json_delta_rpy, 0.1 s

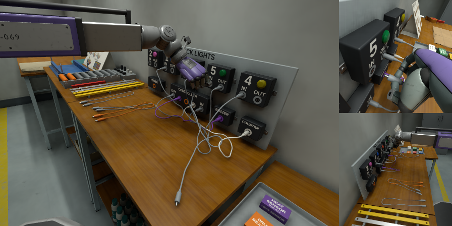R 763 -242 174, 46 -1 -89, -3 -100 0, 0, tips 17 37 105, 19 58 103, 7 32 69, -8 28 62, -17 31 55. Base. Camera 232 -633 390, 61 65 -46, 75 -66 6

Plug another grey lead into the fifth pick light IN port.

{"arm": {"position": {"x": 2.2, "y": 0.2, "z": -0.3}, "rotation": {"roll": 0.0, "pitch": 0.0, "yaw": -0.3}, "little": {"little_x": 0.6, "little_y": 0.0, "little_z": 1.0}}}
